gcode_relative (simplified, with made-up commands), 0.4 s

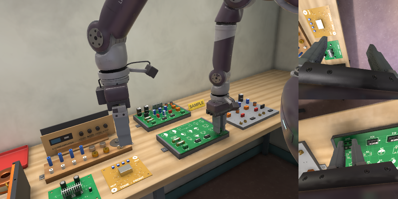R 339 -235 33, 0 0 -100, 57 82 0, 19. L 494 178 235, 0 0 -100, -59 81 0, 94. Base. Camera 205 538 482, 47 -81 -36, -88 -46 -11

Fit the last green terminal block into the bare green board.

T1 G91 G1 X-0.2 Y0.2 Z-4.6 A0.0 B0.0 C0.0 S0.0
